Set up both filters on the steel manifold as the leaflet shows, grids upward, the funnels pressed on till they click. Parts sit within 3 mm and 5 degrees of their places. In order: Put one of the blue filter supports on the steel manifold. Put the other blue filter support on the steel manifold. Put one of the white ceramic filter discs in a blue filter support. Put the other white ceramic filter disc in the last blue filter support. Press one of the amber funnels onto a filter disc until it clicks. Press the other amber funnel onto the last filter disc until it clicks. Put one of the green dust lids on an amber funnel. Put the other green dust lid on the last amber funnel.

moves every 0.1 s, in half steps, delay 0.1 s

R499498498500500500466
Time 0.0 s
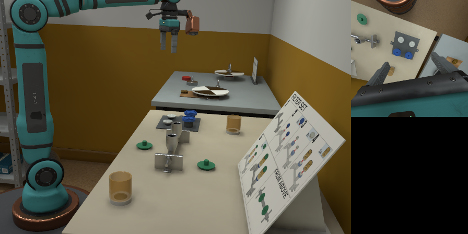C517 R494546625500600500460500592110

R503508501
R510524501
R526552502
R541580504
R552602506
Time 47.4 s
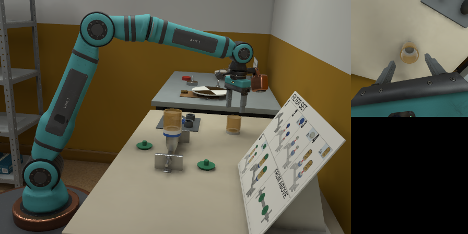C517 R566599596500600500451500587078

R497516499
R497536499
R497560499
R500574500
R497568499
R497554499
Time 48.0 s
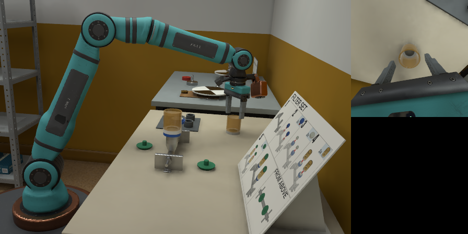C517 R566609596500600500451500587078

R497530499
hold
R498502501
R498498501500500500469
hold
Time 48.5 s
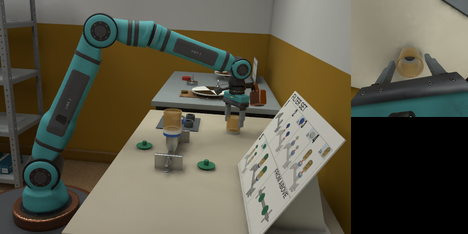C517 R566614596500600500451500587078

hold
hold
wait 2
R494480499
R487460492500498500500
R464438474500492500500
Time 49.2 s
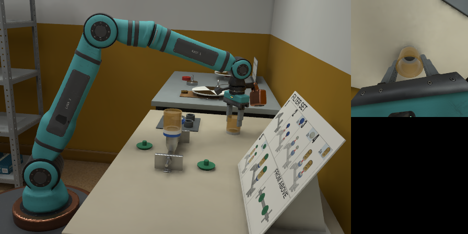C517 R566614596500600500451500587058

R439426454500486500500
R415422436500480500500
R401424426500476500500
R394428419500474500500
R391432419500474500500
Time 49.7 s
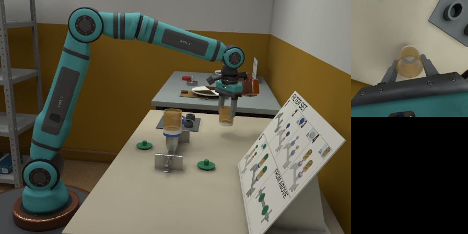C517 R552600586500600500441500581058

R390432417500474500500
R391432419498476501500
R393432417498476501500
R393432417498474501500
R392432416500474500500
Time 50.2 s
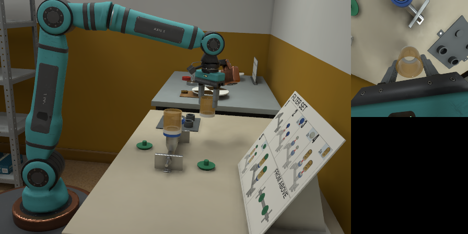C517 R531587569500600500428500569058

R389438415500474500500
R391458419500476500500
R400484425498478501500
R428514445498482501500
R456532467
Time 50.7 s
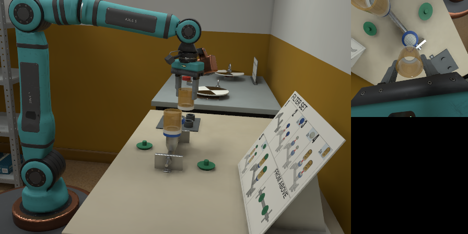C517 R510578553500600501417500556058

R478530485
hold
hold
hold
hold
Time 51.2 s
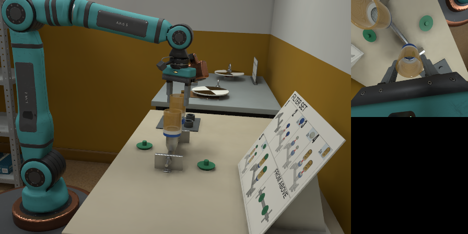C517 R506583550500600500415500553058

R498508501
R498518501
R498524501
R498524501
R498522501
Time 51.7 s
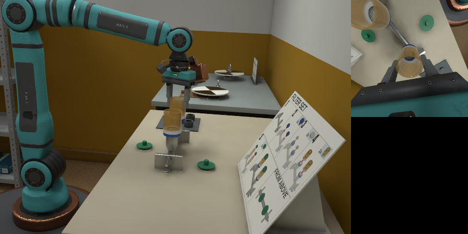C517 R506586550500600500415500553058

R497522499
R497522499
R499528498
hold
hold
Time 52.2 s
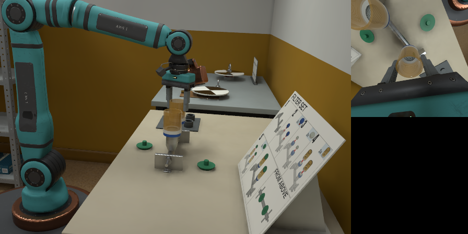C517 R506588550500600500415500553058

R498516501
R498506501
R498504501
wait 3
R497504499500500500520
hold
hold
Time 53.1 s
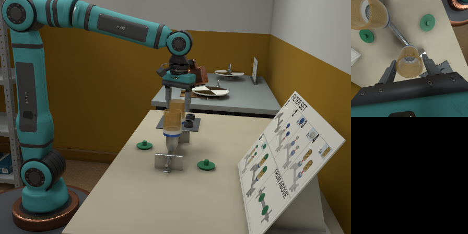C517 R506589550500600500415500553078

R497496499
R498486501
R498470501
R493450497500498500500
R485428491500492500500
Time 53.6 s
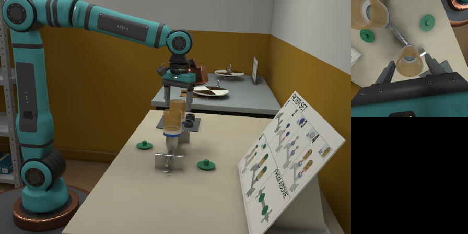C517 R506585550500600500415500553078

R466426474500484500460
R443442456500470500460
R422466444500460500460
R411486441500454500500
R405494462500454500500
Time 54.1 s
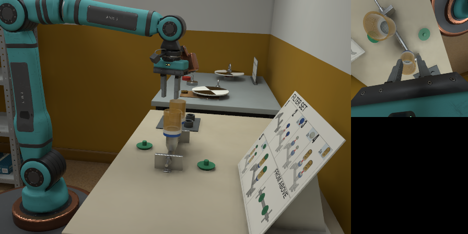C517 R495575542500600500406500535036

R402500493500454500500
R409520522498458501500
R425556540498466501500
R449592539498478501500
R468620528500488500500
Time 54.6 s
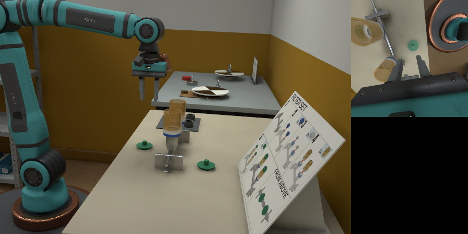C517 R479582544500600500400500508036

R484628515
R492628506
R497610502
R497586499
R497554499
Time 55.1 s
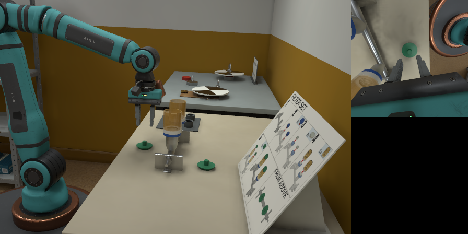C517 R477606546500600500400500506036

R497528499
hold
R498502501500498500500
hold
hold
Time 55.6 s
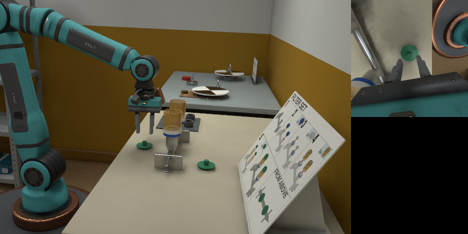C517 R477610546500600500400500506036

R497512499
R497526499
R497542499
R499548498
R500546500
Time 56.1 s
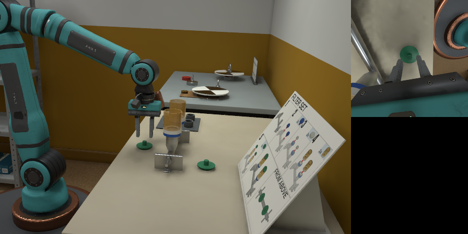C517 R477616546500600500400500505036

R497538499
R498522501
hold
hold
R497498499500500500473
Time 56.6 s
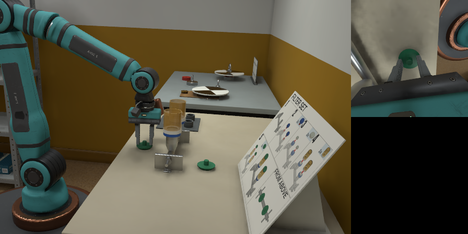C517 R477621546500600500400500505036

hold
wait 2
R500498500
R500498500500500500494
hold
hold
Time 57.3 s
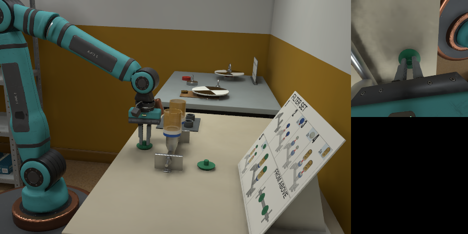C517 R477621546500600500400500505014

hold
R497482499
R497460499
R497428499
R498400501
R498378501
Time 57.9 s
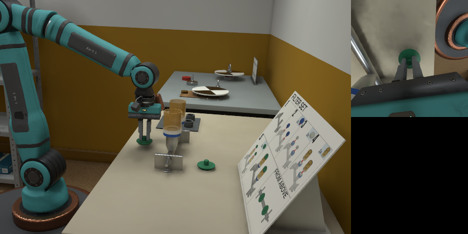C517 R477610546500600500400500505014

R498366501
R500360500
R506358501
R521362503
R542372506
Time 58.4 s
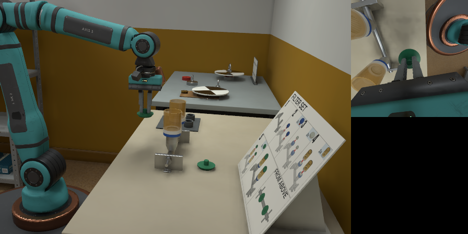C517 R478585547500600500400500505014

R573398509
R600428513
R616462517
R618488516
R597506513
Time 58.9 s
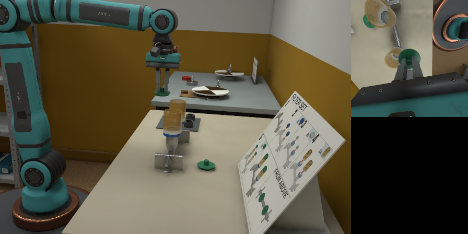C517 R497571549499600500400499506014

R569514510
R538512506501500497500
hold
hold
hold
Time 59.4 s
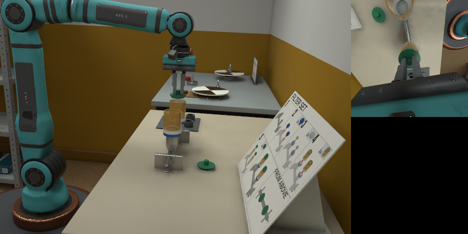C517 R506573550500600500400500506014

R498506501
R498516501
R498520501
R498520501
R497518502
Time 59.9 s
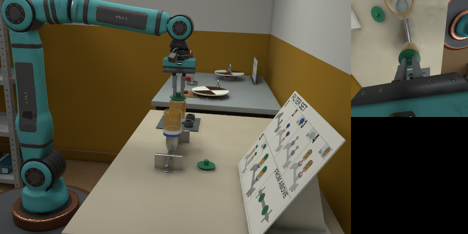C517 R506576550500600500400500506014

R496516501
hold
R497504499
hold
hold
R498498501500500500521
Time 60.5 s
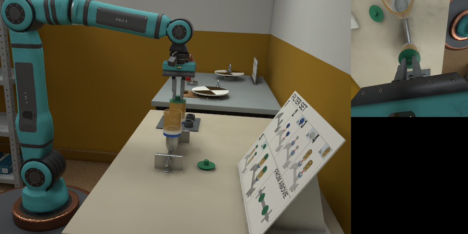C517 R506578550500600500400500506014

hold
hold
hold
R497488499
R497472499
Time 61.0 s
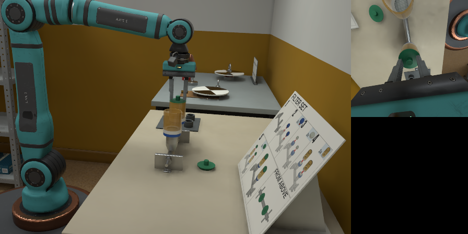C517 R506578550500600500400500506035

R505452489
R516436470500502500500
R533452445500504500500
R548494420500506500500
R555540406500508500500
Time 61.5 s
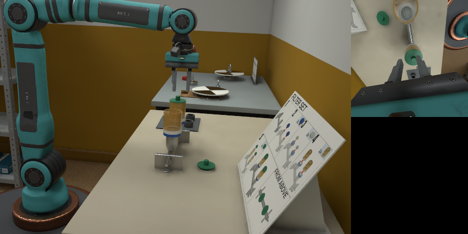C517 R510570543500600500400500507035

R559570401500508500500
R558582402500508500500
R558588402499506498500
R555592406497506499500
R553596410497506499500
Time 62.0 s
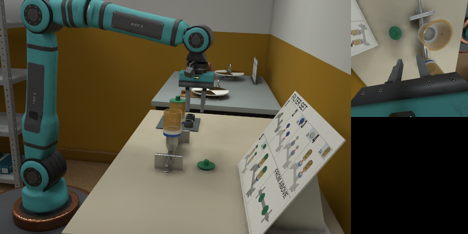C517 R522586523500600501401500512035

R548602420497506499500
R541606432
R529596450499504498500
R518580469
R506554484
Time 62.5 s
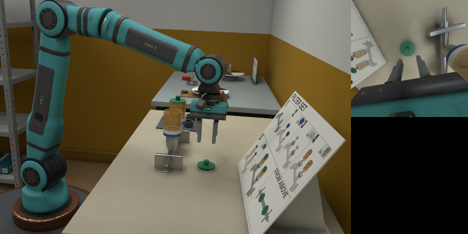C517 R531608510500600500401500516035

hold
hold
R498500501
hold
hold
R498510501
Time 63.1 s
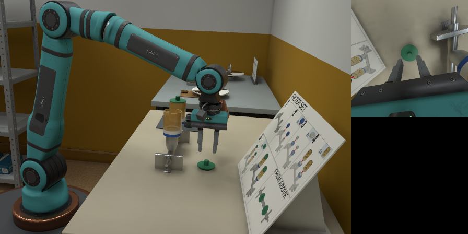C517 R531610509500600500401500516035

R498526501
R498542501
R498550501
R497546502
R498536501
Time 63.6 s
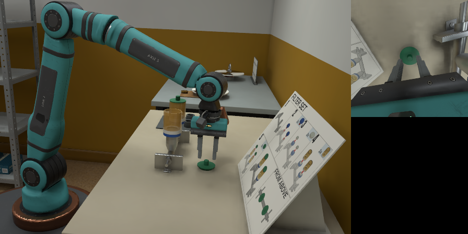C517 R531618509500600500401500516035

R497520502
hold
R497500499
R497498499500500500474
hold
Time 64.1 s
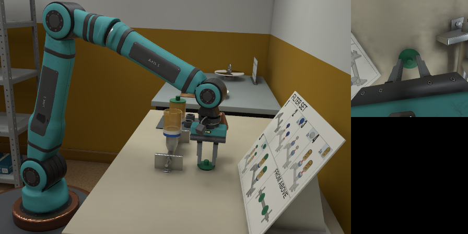C517 R531621509500600500401500516023

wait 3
R498496501500500500494
hold
hold
R498480501
R498460501
R498426501
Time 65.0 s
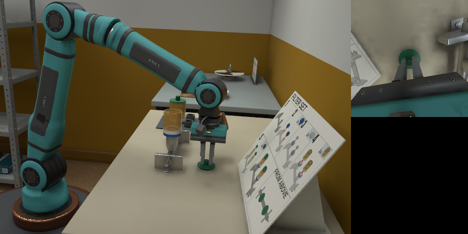C517 R531619509500600500401500516014

R497398502
R497376502
R496364501
R494358502
R488356503
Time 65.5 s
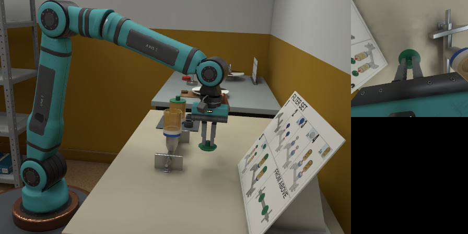C517 R531599509500600500401500516014

R472360509
R452372515
R422398523
R396430531
R381462533
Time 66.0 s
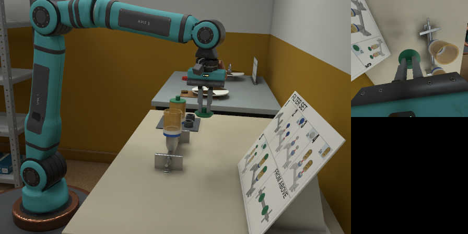C517 R520573513500600500401500516014

R382488535
R403504528
R429514520
R460512512
hold
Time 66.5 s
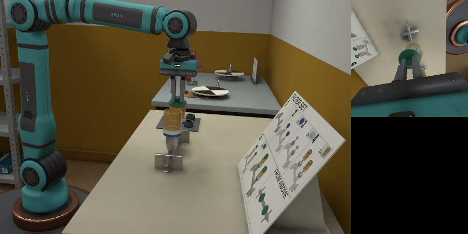C517 R503572518500600500401500516014

hold
hold
hold
R497506499
R497514499
R497520499
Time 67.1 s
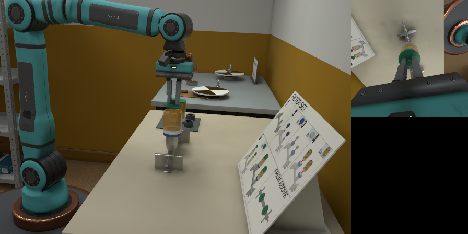C517 R502574518500600500401500516014

R498520501
R497518502
R497516502
hold
hold
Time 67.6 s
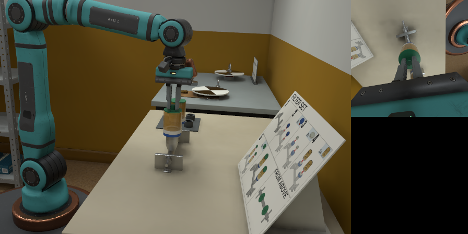C517 R502578518500600500401500516014

hold
R497498499500500500522
hold
hold
R498498501
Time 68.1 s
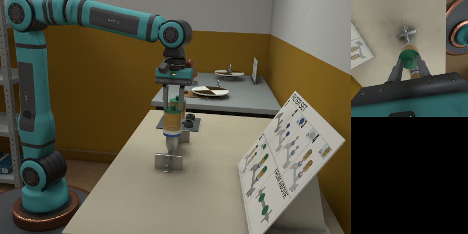C517 R502578518500600500401500516036

R498494501
R498480501
R492460503
R473434510
R448414520500500500540
R427406527500500500540
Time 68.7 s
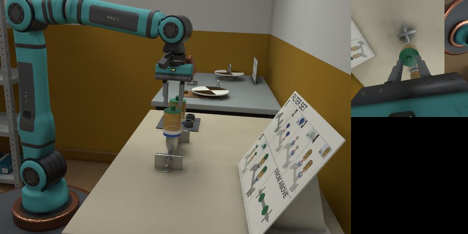C517 R500572519500600500401500516036

R416408529500500500540
R424426526500500500530
R441446520
R466470513
R483484507
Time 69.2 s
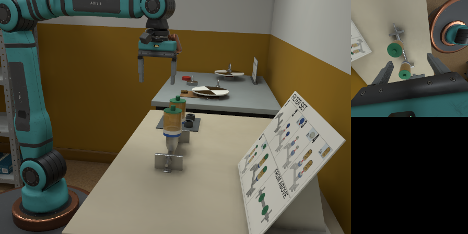C517 R487557524500600500401500516090

hold
hold
hold
hold
hold
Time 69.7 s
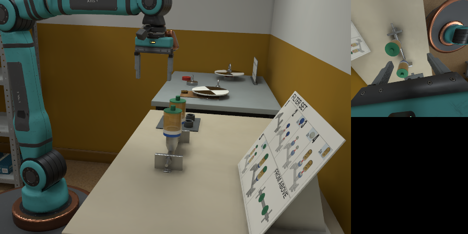C517 R486556524500600500401500516090

hold
hold
hold
hold
hold
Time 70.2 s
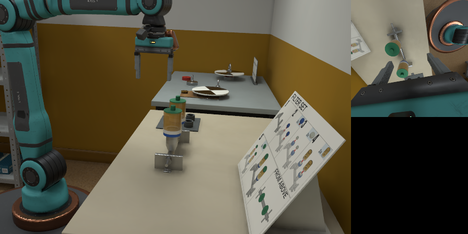C517 R486556524500600500401500516090

done
